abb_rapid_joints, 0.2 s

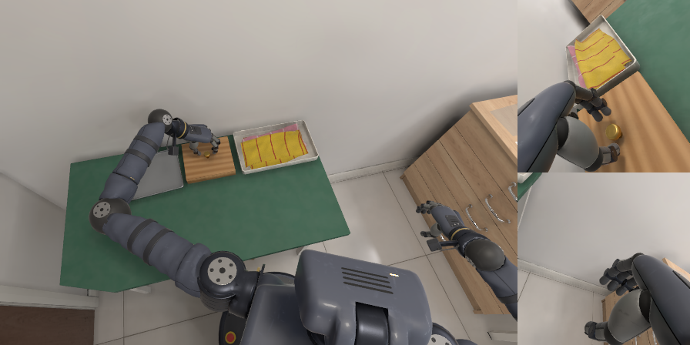R joints 86 91 -82 137 -115 54 -140, 442 -300 111, 17 4 -99, 95 25 17, 55, tips 15 12 125, 21 83 125, 4 82 126, -12 81 122, -28 87 110. L joints 73 83 -71 83 122 -71 -62, 488 468 72, 2 -3 -100, -55 84 -4, 40, tips 15 -20 124, 24 -74 125, 6 -74 125, -10 -41 65, -21 -39 59. Torso joints 529. Base. Camera 20 145 924, 46 11 -88, 30 -95 3
T_ROB_R: MoveAbsJ [85.7,91.3,-81.9,136.7,-115.0,53.5,-140.5], vmax, fine, tool0;
T_ROB_R: g_MoveTo 55.2;
T_ROB_R: Set_thumb [15.0,12.0,124.8];
T_ROB_R: Set_index [20.9,82.9,125.3];
T_ROB_R: Set_middle [3.8,81.6,125.6];
T_ROB_R: Set_ring [-12.4,80.8,122.2];
T_ROB_R: Set_little [-28.2,86.5,109.9];
T_ROB_L: MoveAbsJ [72.6,82.8,-71.1,83.3,121.7,-70.9,-62.2], vmax, fine, tool0;
T_ROB_L: g_MoveTo 39.6;
T_ROB_L: Set_thumb [14.5,-19.6,124.1];
T_ROB_L: Set_index [23.7,-74.4,125.5];
T_ROB_L: Set_middle [6.5,-74.0,125.0];
T_ROB_L: Set_ring [-9.7,-41.2,65.5];
T_ROB_L: Set_little [-21.5,-39.0,59.2];
Set_torso [528.6];
Set_base [0.0,0.0,0.0];

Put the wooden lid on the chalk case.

T_ROB_R: g_MoveTo 79.8;
T_ROB_R: Set_thumb [15.0,-0.3,124.6];
T_ROB_R: Set_index [20.9,94.7,125.1];
T_ROB_R: Set_middle [3.9,94.5,125.4];
T_ROB_R: Set_ring [-12.4,93.2,122.1];
T_ROB_R: Set_little [-27.6,94.3,107.6];
T_ROB_L: MoveAbsJ [73.7,83.7,-69.9,84.8,121.1,-72.2,-59.8], vmax, fine, tool0;
T_ROB_L: g_MoveTo 44.7;
T_ROB_L: Set_thumb [14.5,-16.8,124.1];
T_ROB_L: Set_index [23.7,-77.1,125.5];
T_ROB_L: Set_middle [6.5,-75.7,125.0];
T_ROB_L: Set_ring [-9.7,-40.6,65.7];
T_ROB_L: Set_little [-21.4,-38.6,59.5];
Set_base [0.1,0.0,0.0];
